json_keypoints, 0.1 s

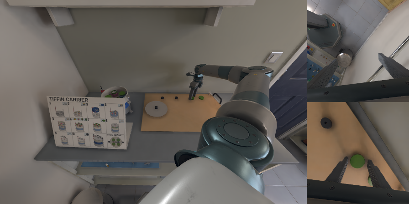R 380 -814 886, 0 0 -100, 0 -100 0, 60. L 198 553 1194, 0 0 -100, 0 100 0, 128. Base. Head -45 41. Camera 111 -60 1460, 53 -53 -66, -70 -71 0
{"right": {"points": [380.2, -814.1, 1005.8, 380.0, -773.9, 885.9, 379.8, -854.0, 885.8]}, "left": {"points": [198.6, 552.8, 1314.0, 198.4, 626.8, 1194.0, 198.5, 478.8, 1194.0]}, "base": [0.0, 0.0, 0.000], "head": [-0.778, 0.722]}

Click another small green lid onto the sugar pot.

{"right": {"points": [380.0, -814.0, 1001.4, 380.1, -773.9, 881.4, 379.9, -854.0, 881.4]}, "left": {"points": [198.5, 553.1, 1313.9, 198.1, 626.9, 1193.8, 198.3, 478.9, 1194.1]}, "base": [0.1, 0.0, 0.000]}
